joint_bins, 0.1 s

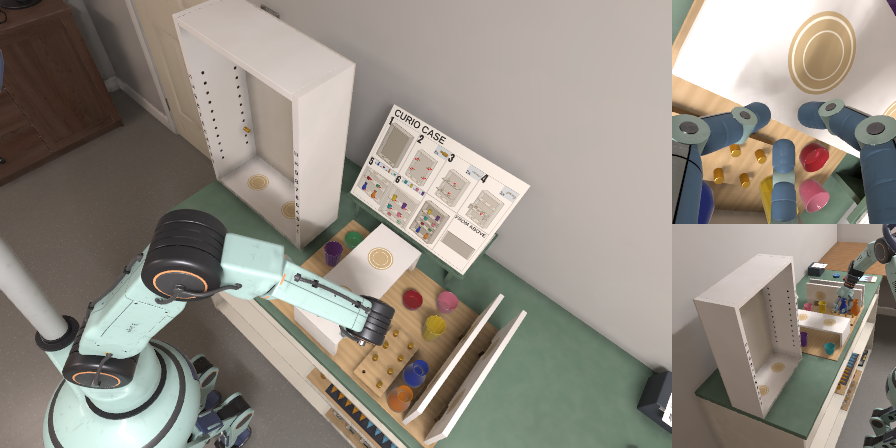R joints 46 24 102 38 54 -76, 405 -284 154, 30 27 -91, 94 6 33, 24, tips 0 -20 147, 17 10 147, -18 10 146. Torso joints 264. Base. Camera 57 -450 1071, 46 34 -82, 67 -74 7

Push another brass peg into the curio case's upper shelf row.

131 131 124 121 119 129 44 128 128 128 128 128 128 128 128 128 128 128 128 128
